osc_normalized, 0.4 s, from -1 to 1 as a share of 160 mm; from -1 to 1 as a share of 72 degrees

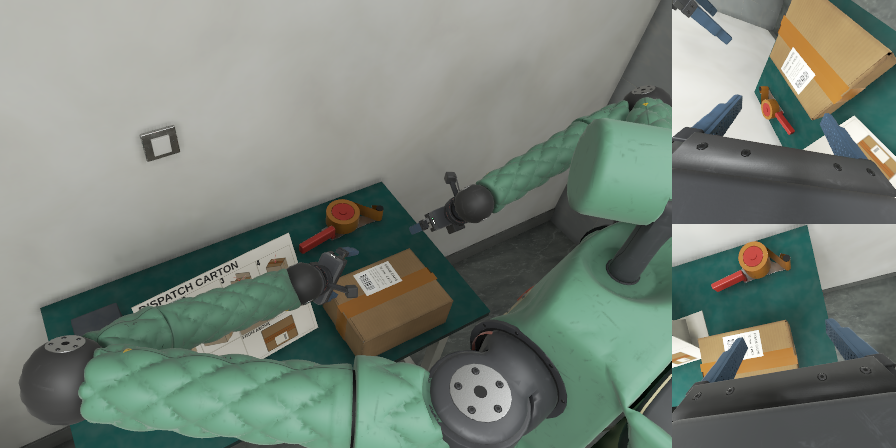R 531 -267 286, 52 -11 -85, -20 -98 0, 110. L 553 26 283, 17 -74 -64, -15 63 -76, 110. Base. Camera -6 591 1375, 48 -45 -75, -64 -76 5

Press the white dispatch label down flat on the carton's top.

[0.001, 0.001, 0.004, 0.000, 0.000, 0.000, -1.00, -0.011, -0.007, 0.001, 0.000, 0.000, 0.000, -1.00, 0.000, 0.000, 0.000]
